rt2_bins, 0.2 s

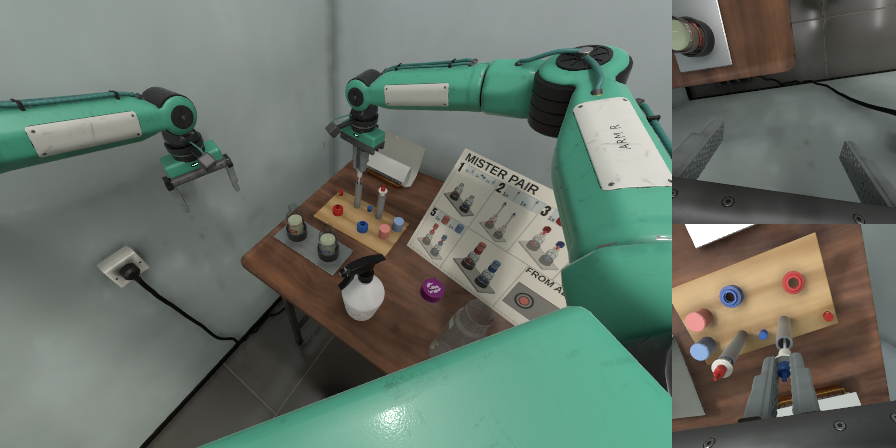R 711 -288 174, 0 0 -100, 89 45 0, 12. L 679 103 205, -2 -3 -100, -29 96 -2, 110. Base. Head -18 49. Camera 131 -25 668, 61 -20 -76, -31 -95 0

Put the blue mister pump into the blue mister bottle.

0 127 129 158 128 127 128 233 128 128 128 128 128 128 0 128 128 128 128 128
